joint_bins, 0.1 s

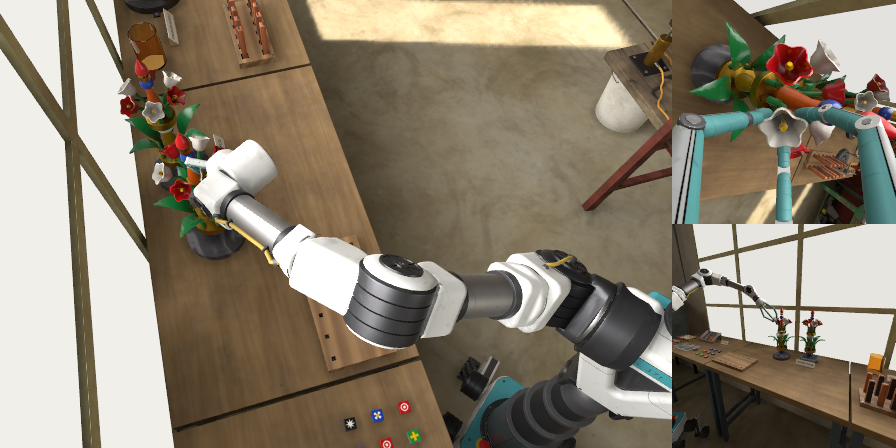R joints 131 22 100 87 -134 -29 32, 168 -903 333, -12 -64 -76, -57 -58 58, 25, tips 0 -20 199, 17 10 199, -15 8 199. Torso joints 403. Base. Camera 535 -295 1289, -40 -29 -87, -60 80 1

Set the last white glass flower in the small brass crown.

128 128 128 128 128 128 128 15 128 128 128 128 128 128 128 128 128 128 128 128 128
